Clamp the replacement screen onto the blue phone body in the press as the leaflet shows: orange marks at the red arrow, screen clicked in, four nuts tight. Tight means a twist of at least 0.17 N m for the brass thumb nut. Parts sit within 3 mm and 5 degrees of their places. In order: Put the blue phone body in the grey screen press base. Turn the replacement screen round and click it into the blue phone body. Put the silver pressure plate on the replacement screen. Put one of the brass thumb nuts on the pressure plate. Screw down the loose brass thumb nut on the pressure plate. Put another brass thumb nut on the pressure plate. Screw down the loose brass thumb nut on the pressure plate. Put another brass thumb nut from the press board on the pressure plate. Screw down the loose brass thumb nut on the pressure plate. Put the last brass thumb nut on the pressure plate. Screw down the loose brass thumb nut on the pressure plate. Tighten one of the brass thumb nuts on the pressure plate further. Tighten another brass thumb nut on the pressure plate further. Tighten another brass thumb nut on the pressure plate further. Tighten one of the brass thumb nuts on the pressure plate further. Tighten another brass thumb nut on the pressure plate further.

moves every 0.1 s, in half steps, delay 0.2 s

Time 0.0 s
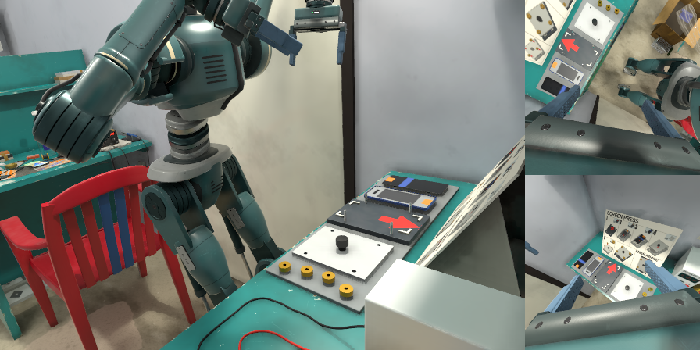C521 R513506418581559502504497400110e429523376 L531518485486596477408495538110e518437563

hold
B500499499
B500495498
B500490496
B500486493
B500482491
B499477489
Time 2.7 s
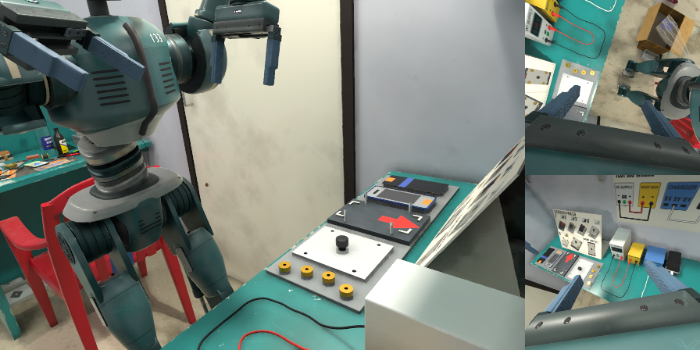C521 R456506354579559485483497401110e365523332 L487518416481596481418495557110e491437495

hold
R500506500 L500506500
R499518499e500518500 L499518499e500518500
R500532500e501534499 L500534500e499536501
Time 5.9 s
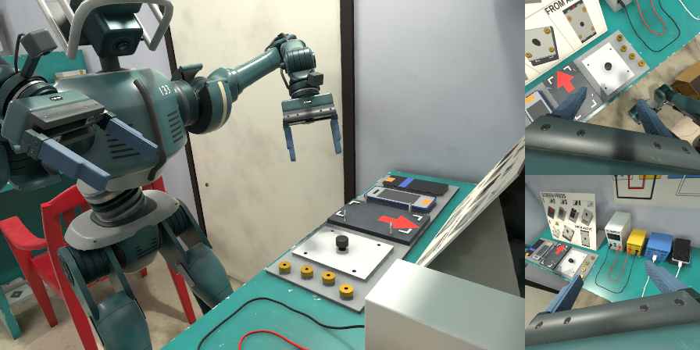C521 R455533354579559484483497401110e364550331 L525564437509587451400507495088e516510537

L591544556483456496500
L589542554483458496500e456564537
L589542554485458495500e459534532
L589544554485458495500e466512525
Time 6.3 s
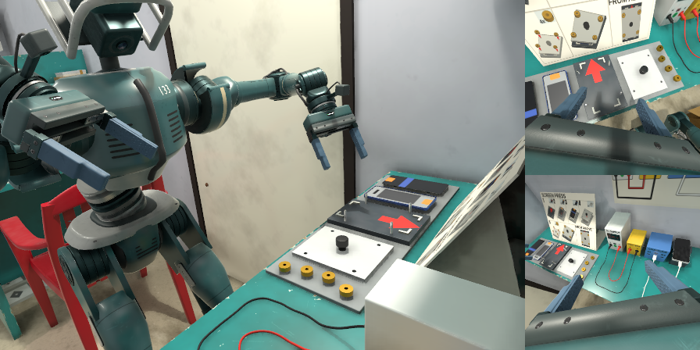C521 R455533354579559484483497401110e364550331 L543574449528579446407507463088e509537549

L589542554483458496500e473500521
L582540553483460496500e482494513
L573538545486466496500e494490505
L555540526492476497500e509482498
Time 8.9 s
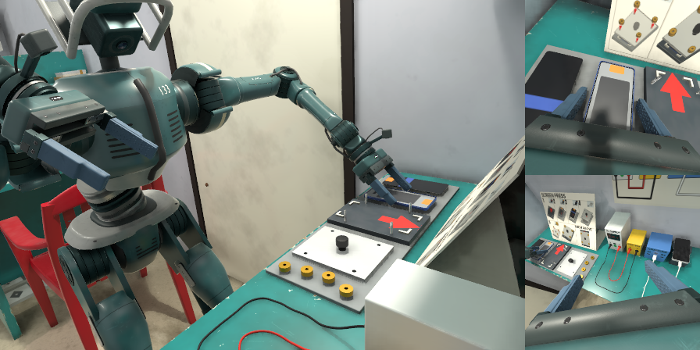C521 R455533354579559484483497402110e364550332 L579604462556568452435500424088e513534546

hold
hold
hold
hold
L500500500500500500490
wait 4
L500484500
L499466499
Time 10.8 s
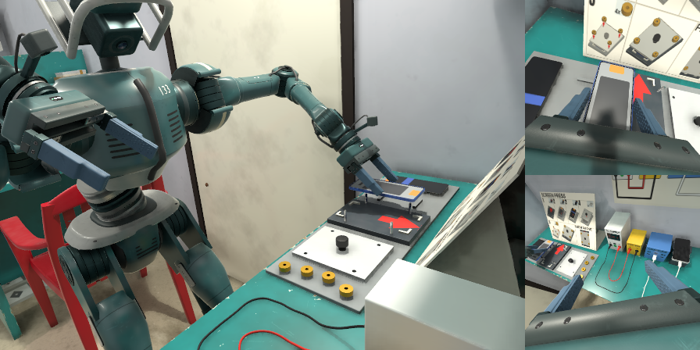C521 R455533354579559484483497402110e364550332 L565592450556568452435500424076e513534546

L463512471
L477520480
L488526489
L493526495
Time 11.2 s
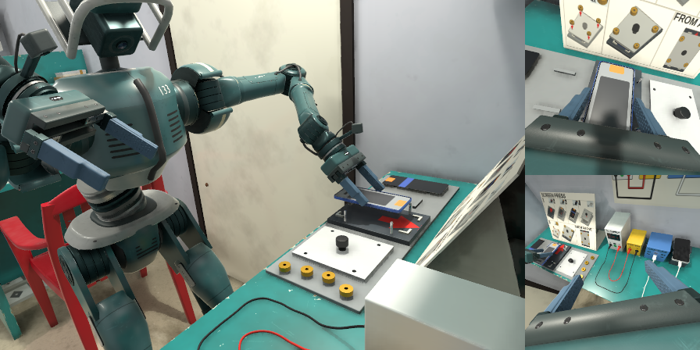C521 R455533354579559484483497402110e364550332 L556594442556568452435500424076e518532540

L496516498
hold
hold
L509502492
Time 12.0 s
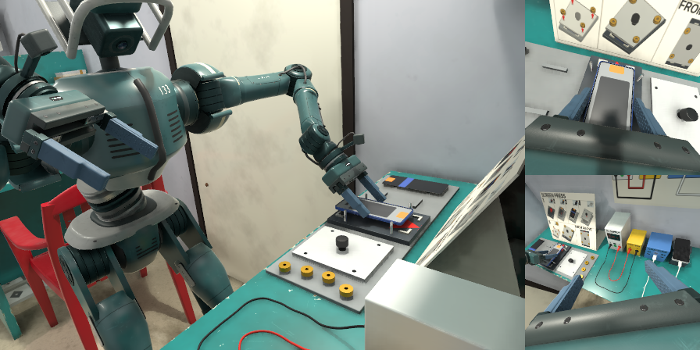C521 R455533354579559484483497402110e364550332 L557599439556568452435500424076e522533535

L504506496
L501506499
L500508500
L500508500
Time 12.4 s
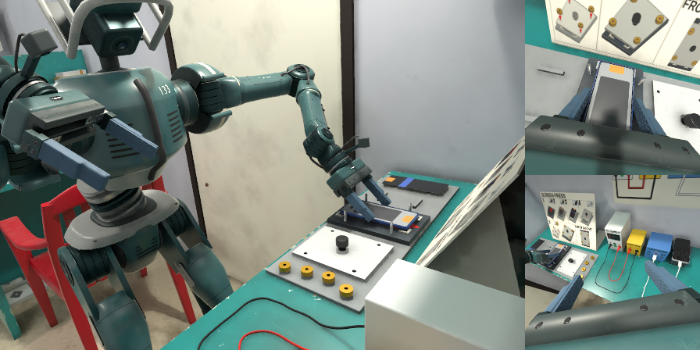C521 R455533354579559484483497402110e364550332 L559601437556568452435500424076e524533532

L500508500
hold
hold
hold
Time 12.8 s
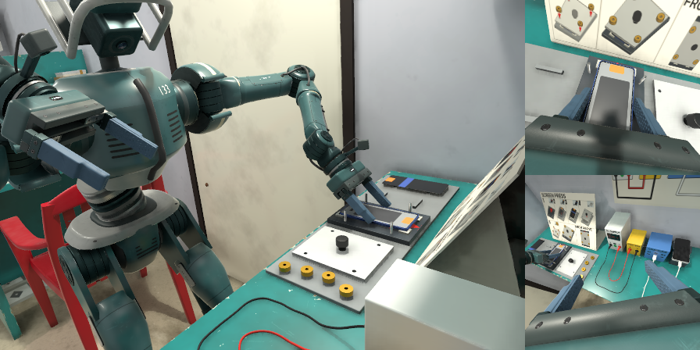C521 R455533354579559484483497402110e364550332 L559602437556567451435500424076e524533532

L501502501
L503498500
hold
L501498501
hold
L499498501
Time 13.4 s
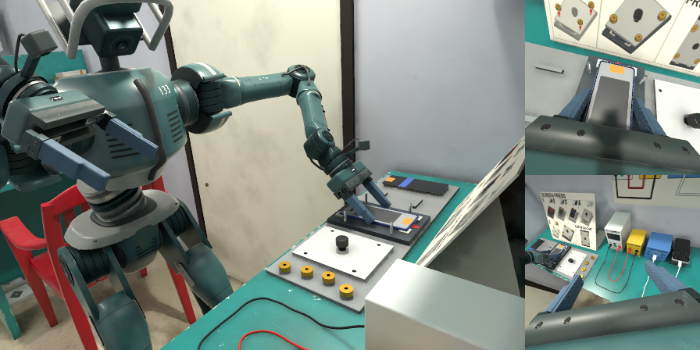C521 R455533354579559484483497402110e364550331 L559602437555568452435500424076e524533531

hold
L499500499
hold
L500500497
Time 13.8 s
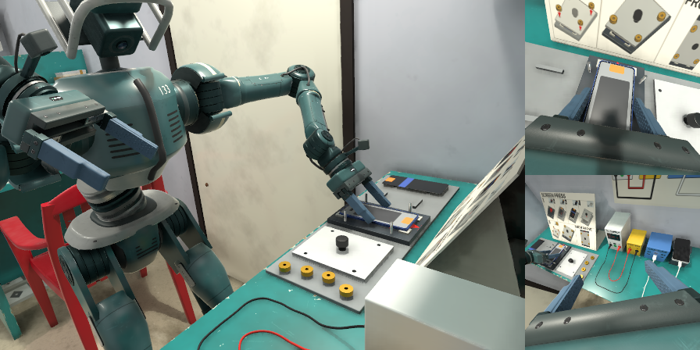C521 R455533354579559484483497402110e364550331 L558602437556568452435500424076e524533532

L501500499
L503500500
hold
L501502501
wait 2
L500502500500500500514
L500502500500500500510
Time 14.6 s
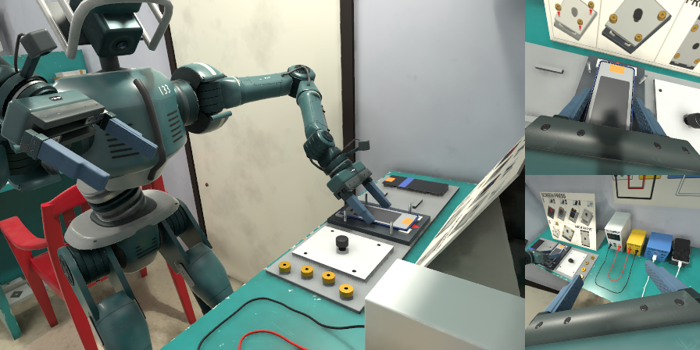C521 R455533354579559484483497402110e364550331 L559602437556568452435500424076e524533531

hold
hold
L500490500
L500474500
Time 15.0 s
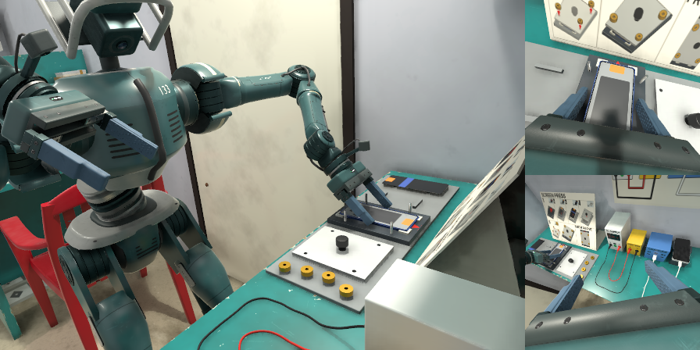C521 R455533354579559484483497402110e364550332 L559602437556568452435500424086e524533531

L504458504
L511446512504500504500
L528456531512500511500
L548480556522500521500
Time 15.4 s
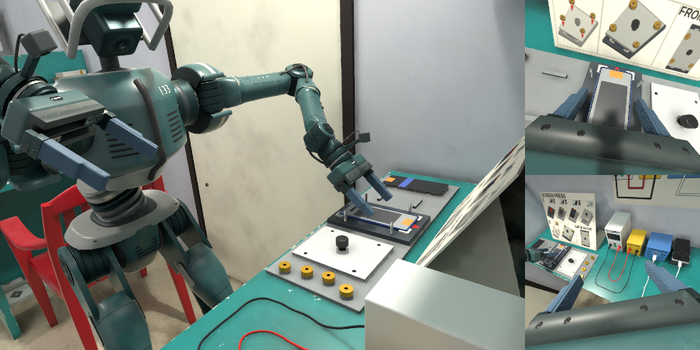C521 R455533354579559484483497402110e364550332 L559596438555568452435500424086e523532533

L563498573525500528500
L567502577525500531500
L565506579527500533500
L564506580529500533500
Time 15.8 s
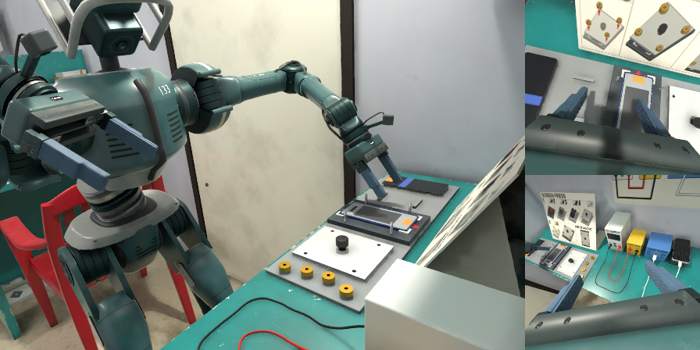C521 R455533354579559484483497401110e364550332 L570592451543583464435501424086e519530538

L564504580529500533500
L564502580528500531500
L561502577527500530500e531482442
L554502569524500527500
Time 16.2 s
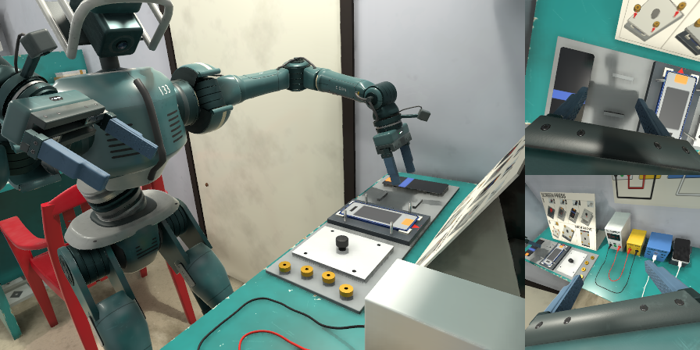C521 R455533354579559484483497402110e364550332 L584593468520596482435500424086e522528534

L545502553520500519500
L532514539515500514500
L520522525510500508500
L508528512
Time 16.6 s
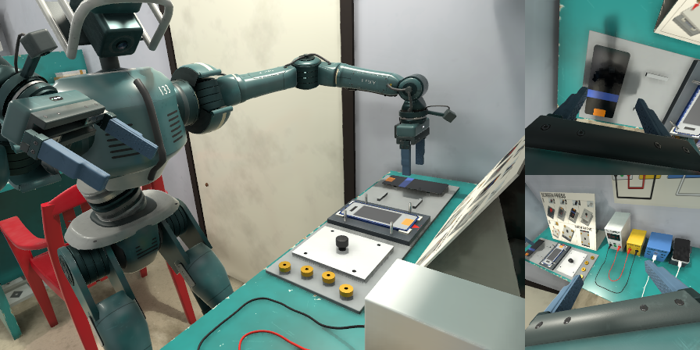C521 R455533354579559484483497402110e364550332 L594593481502600498435500424086e529526521

L503522503
hold
L501502499
hold
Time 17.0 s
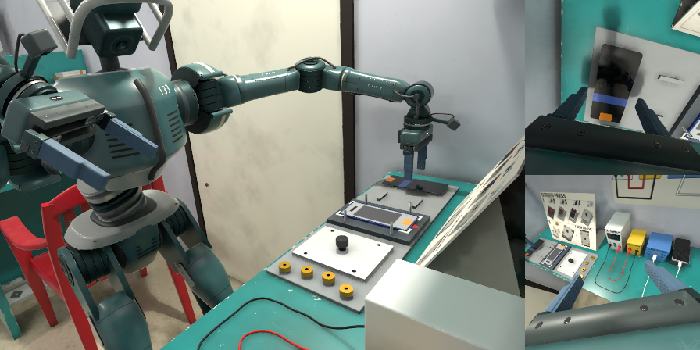C521 R455533354579559484483497402110e364550331 L596598484500600500435500424086e531528517

hold
L500514500
L499526501
L500528500
L500522500
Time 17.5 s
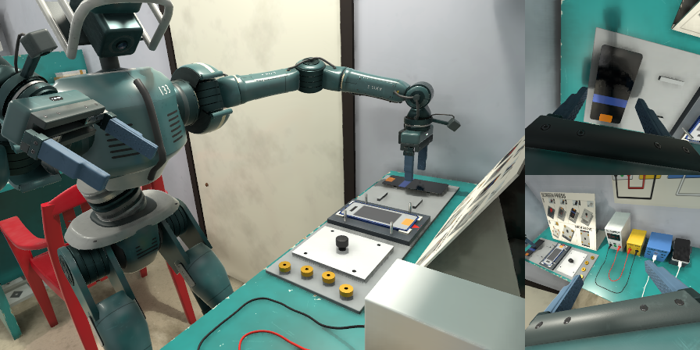C521 R455533354579559484483497402110e364550331 L596599484500600500435500424086e531528516

L500518500
L501516501
L501510501
hold
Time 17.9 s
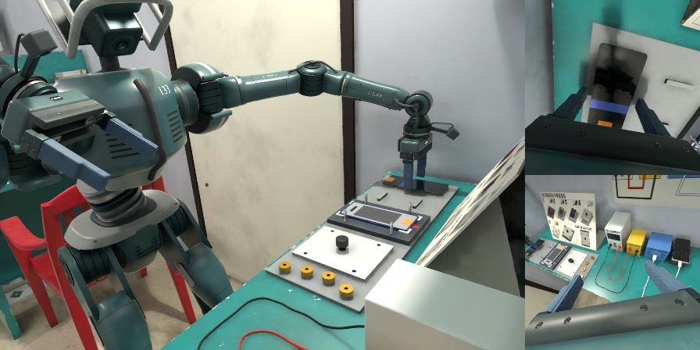C521 R455533354579559484483497402110e364550331 L596605484500600500435500424086e531530516

hold
L500500500500500500481
hold
hold
hold
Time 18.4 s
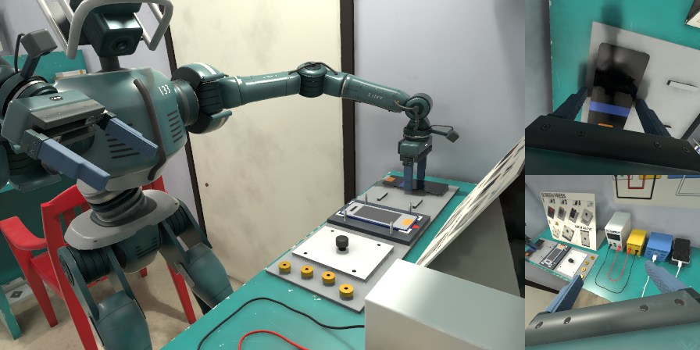C521 R455533354579559484483497402110e364550332 L596606484500600500435500424086e531531515

hold
hold
L500500500500500500492
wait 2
L500482500
L500462500500502500500
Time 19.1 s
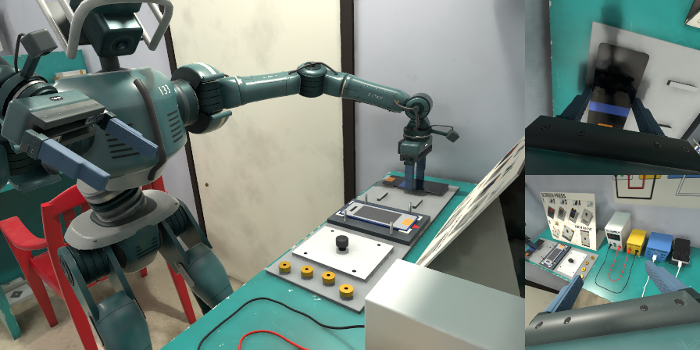C521 R455533354579559484483497402110e364550331 L596606484500600500435500424072e531531515

L499446499500504500500
L495444494500512500500
L485462484500538500500
L476482473500566500500e498488507
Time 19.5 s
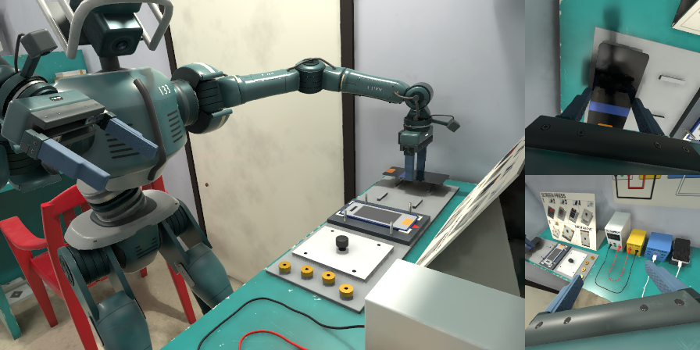C521 R455533354579559484483497402110e364550331 L596597483500600500433500426072e531529517

L469494466501582501500e497492505
L468498461500586500500e497496505
L467502463499588501500e498500504
L467502463499590501500e500496500
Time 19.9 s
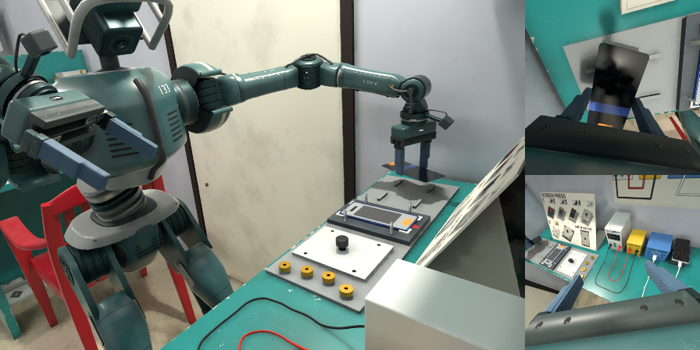C521 R455533354579559484483497402110e364549332 L590594477500600501406501467072e530526519

L468500461500590500500
L467500460500590500500
L465500461500590500500
L467502463501590501500
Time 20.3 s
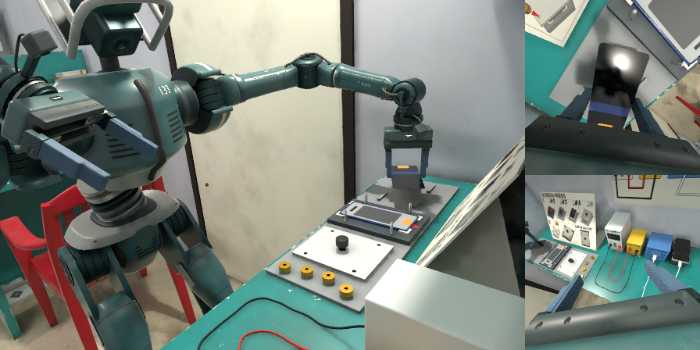C521 R455533354579559484483497402110e364550331 L584594469501600500405501532072e529525519

L467500463500590503500
L467500463499590501500
L467500463500590500500e503494489
L468502461500590500500e504492486
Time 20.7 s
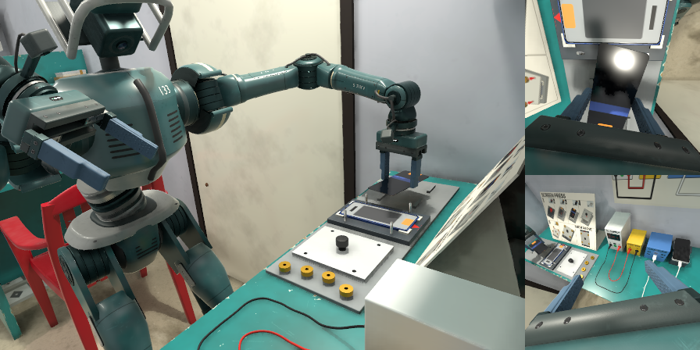C521 R455533354579559484483497402110e364550331 L576594461500600500446500584072e530526518

L468502461500590500500e504494486
L467500463500588500500
L468500464500584500500
L471500467499580501500
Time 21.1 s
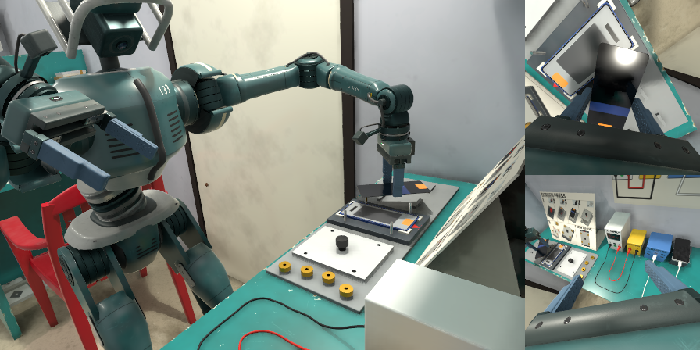C521 R455533354579559484483497402110e364550332 L569594453500600500511499599072e531525515

L477500472499564501500
L483500481500546500500
L491500490500524500500
L497500497500508500500
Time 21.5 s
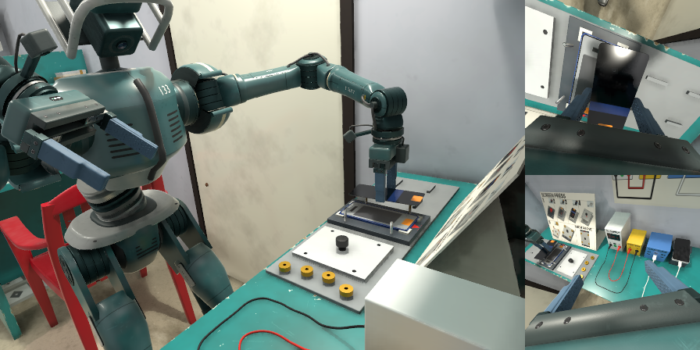C521 R455533354579559484483497402110e364550331 L564594446500600500559500580072e532525512

hold
hold
L491502490
L480504478
L475506472
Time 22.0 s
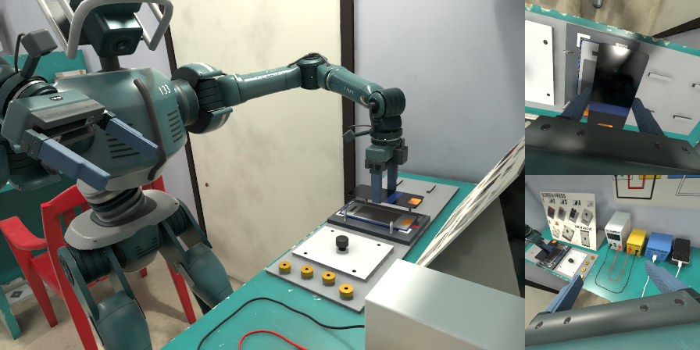C521 R455533354579559484483497402110e364550332 L563594445500600500565500576072e532525512

L475508472e504494480
L483516481
L492522491
L497524497
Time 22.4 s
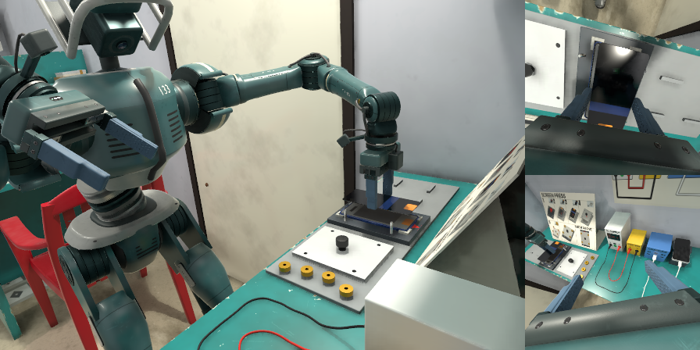C521 R455533354579559484483497402110e364550332 L558596440500600500565500576072e533525508

L499520499
L500514500
L500510500
L500508500
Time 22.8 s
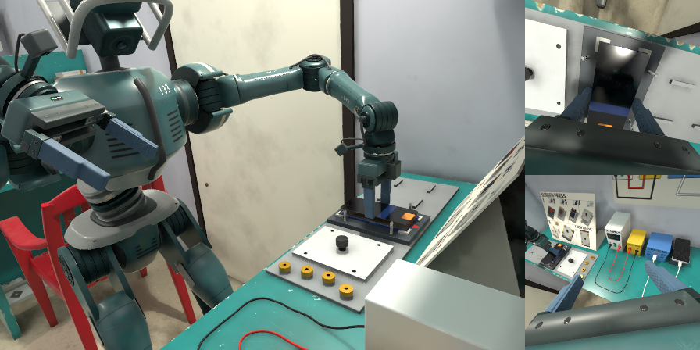C521 R455533354579559484483497402110e364549332 L557600438500600500565500576072e533526507

L500508500501500499514
L500504500501500499508
hold
hold
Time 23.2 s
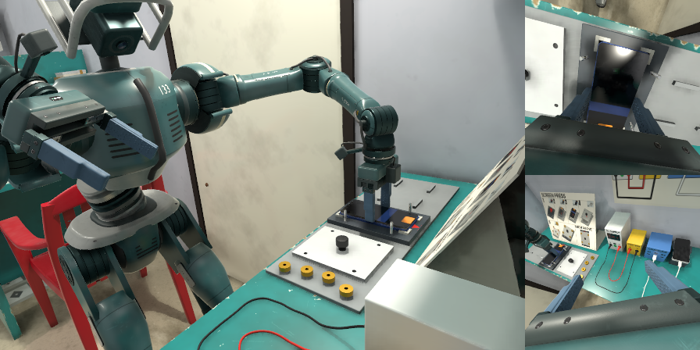C521 R455533354579559484483497402110e364549332 L557602438500600500565499576075e533527506

hold
L500494500
L500488500500500500464
L501488501
hold
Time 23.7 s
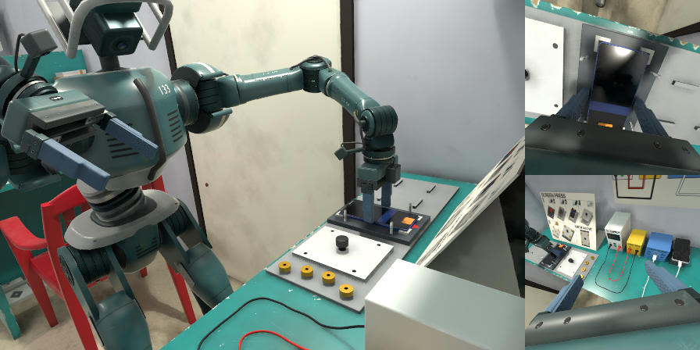C521 R455533354579559484483497402110e364549332 L557602438501600501565499576076e533527506

L500500500
hold
hold
hold
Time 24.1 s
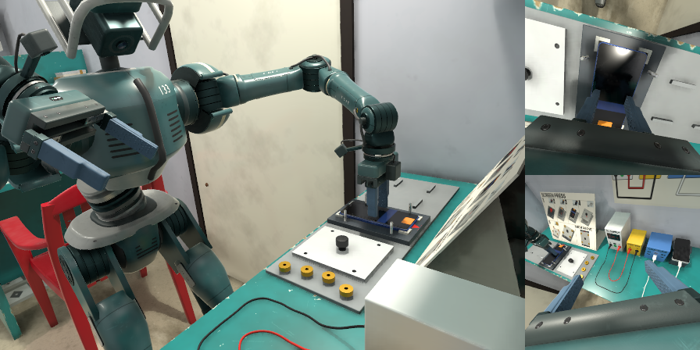C521 R455533354579559484483497402110e364549332 L557601439501600501565499576044e533526506

hold
L500502500
L500506500
L500508500
L500508500
L500508500
L500510500
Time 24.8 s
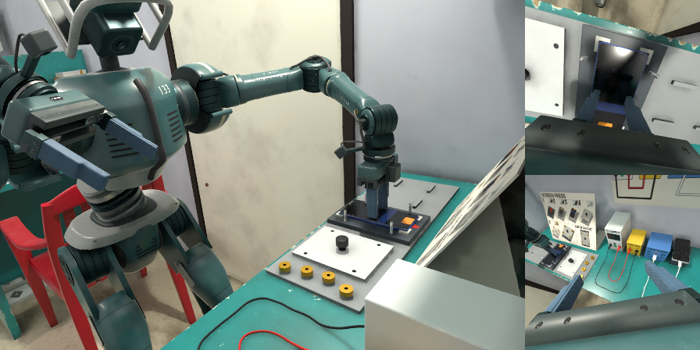C521 R455533354579559484483497402110e364549332 L557602438501600501565499576044e533527506

L500510500
L500500500
hold
hold
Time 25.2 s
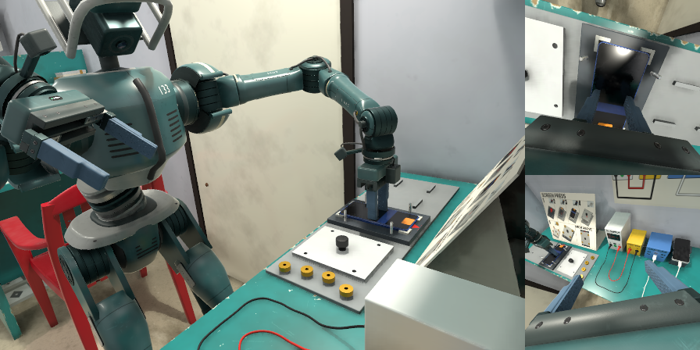C521 R455533354579559484483497402110e364549332 L557602438501600500565499576044e533527506

hold
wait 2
L500498500
L500484500
L499468499500500500505
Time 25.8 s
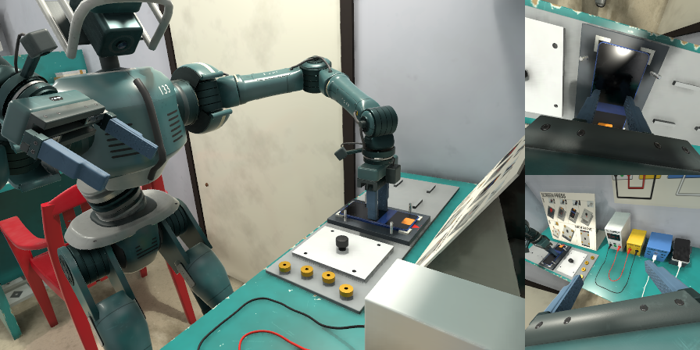C521 R455533354579559484483497402110e364549332 L557602438501600501565499576044e533527506

L497456497500492503500
L490456495503480506500
L481468490508458512497
L471484486510436518500
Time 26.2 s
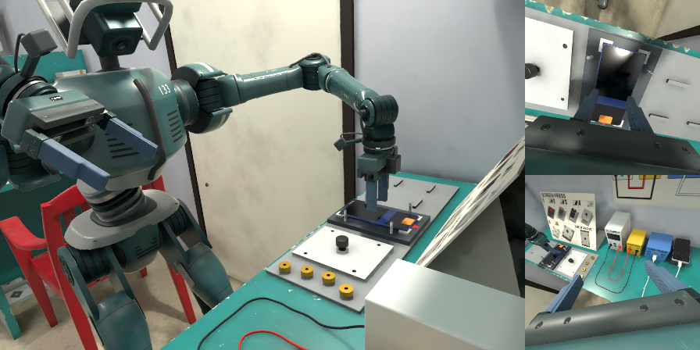C521 R455533354579559484483497402110e364549332 L557595438499600501562500579049e533525507

L466494480509424522500
L460498477506418524500e502500485
L460500474503416527500e500502497
L462498472499414528500e500506508
